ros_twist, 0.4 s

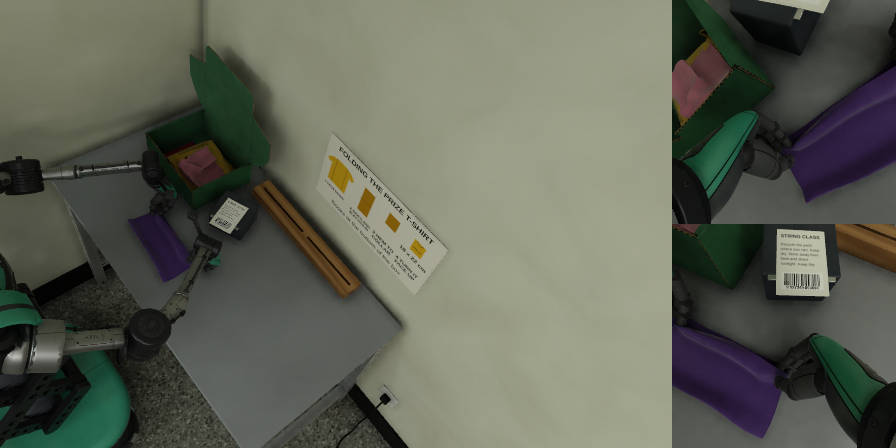R 547 -84 26, -48 35 -80, 86 2 -51, 2, tips 15 39 124, 21 56 125, 4 55 125, -13 55 122, -28 57 109. L 552 125 27, -51 4 -86, -86 6 52, 10, tips 15 -35 124, 21 -59 125, 4 -60 125, -12 -58 122, -28 -60 109. Base. Camera 131 -797 1534, 48 30 -82, 74 -65 19

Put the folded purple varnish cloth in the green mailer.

right_twist: {linear: {x: 0.016, y: -0.003, z: -0.001}, angular: {x: -0.22, y: -0.36, z: 0.10}}
right_gripper: {position: 0.019}
right_thumb: {thumb_x: 0.000, thumb_y: -0.015, thumb_z: 0.000}
right_index: {index_x: 0.000, index_y: 0.015, index_z: -0.001}
right_middle: {middle_x: 0.000, middle_y: 0.014, middle_z: -0.001}
right_ring: {ring_x: 0.000, ring_y: 0.020, ring_z: 0.000}
right_little: {little_x: 0.000, little_y: 0.018, little_z: 0.000}
left_twist: {linear: {x: 0.013, y: 0.001, z: 0.000}, angular: {x: -0.02, y: -0.36, z: 0.00}}
left_gripper: {position: 0.022}
left_thumb: {thumb_x: -0.002, thumb_y: -0.001, thumb_z: -0.001}
left_index: {index_x: 0.000, index_y: -0.005, index_z: 0.000}
left_middle: {middle_x: 0.001, middle_y: -0.012, middle_z: 0.001}
left_ring: {ring_x: 0.000, ring_y: -0.014, ring_z: 0.000}
left_little: {little_x: 0.000, little_y: -0.015, little_z: 0.000}
cmd_vel: {linear: {x: 0.000, y: 0.000}, angular: {z: 0.000}}
